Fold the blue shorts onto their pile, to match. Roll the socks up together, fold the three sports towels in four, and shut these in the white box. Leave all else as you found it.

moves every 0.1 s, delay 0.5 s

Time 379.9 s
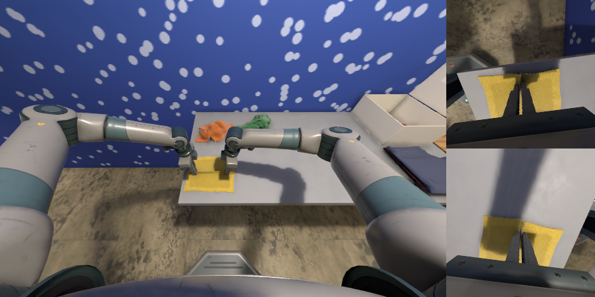C549 R505673357489599500501500400006e591589332 L463673358510599501499500600006e386567328 E500549

R500481506 L500481506
R500482507 L500482507
R501483508 L500482508
R501483508 L500482509
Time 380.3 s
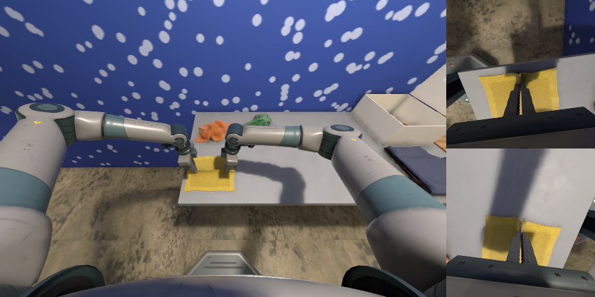C549 R505669359489599500501500400005e592586332 L463669359511599500499500600005e385564327 E500549

R501481510 L501482510
R500481512 L500482511
R500481513 L500481513e504489503
R500481514 L500481514e506489504
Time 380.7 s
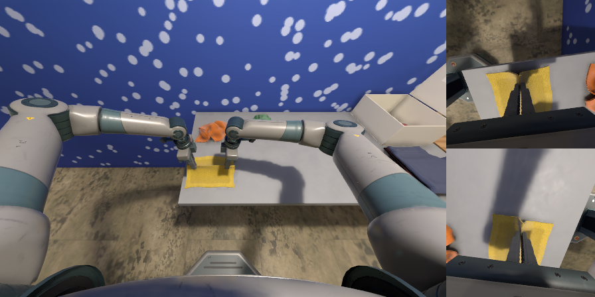C549 R505662361489599500501500400005e591583333 L462662362511599500499500600005e385561328 E500549

R501481515 L500481515
R501482515 L501481515
R501483516 L500483516
R500484516 L500484516
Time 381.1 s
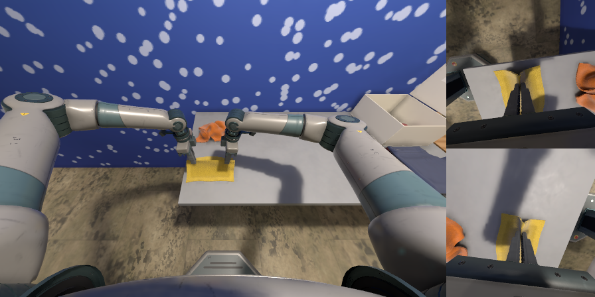C549 R505656366489599500501500400005e591579334 L462656366511599500499500600005e386557328 E500549

R500486516 L500486516
R500488515 L500487516
R501489516 L500489516
R501490517 L500491517
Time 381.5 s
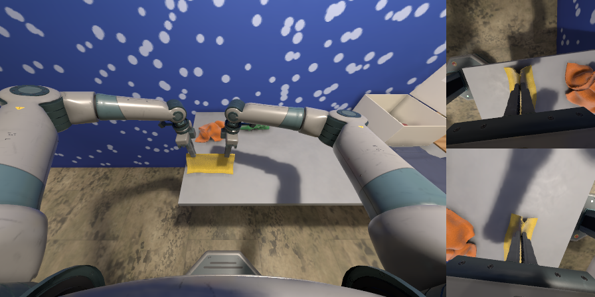C549 R505650372489599500501500400005e589575336 L462649372511599500499500600005e387554329 E500549

R501491517e490492504 L500492516
R500493516 L500493516
R500494515 L500493515
R501495512 L500495512e509498504
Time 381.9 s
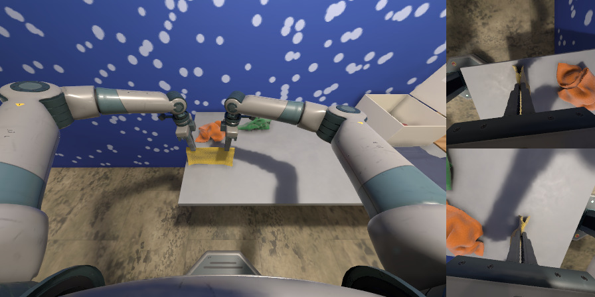C549 R505645378489599500501500400005e587573337 L462645379511599500499500600005e389552330 E500549

R501496507 L501496507
hold
hold
L500499499
